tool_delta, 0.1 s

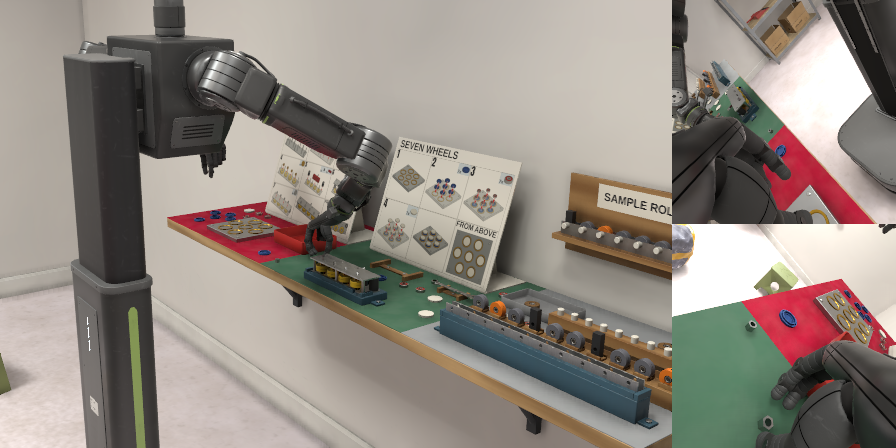R -37 614 1960, 0 100 0, -78 0 63, 28, tips 13 19 104, 20 60 106, 5 60 105, -8 34 55, -18 33 50. L -344 460 2191, 0 100 0, -47 0 88, 18, tips 13 -18 104, 13 -61 106, 6 -37 62, -8 -34 55, -18 -33 50. Base. Camera 640, 0 27 96, 100 -1 0

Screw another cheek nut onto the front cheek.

R499501511500500495493t500504500i500494500m500495500r500500500l501500499 L500500500500500500499t500500500i500500500m500500500r500500499l500500500 B500500500
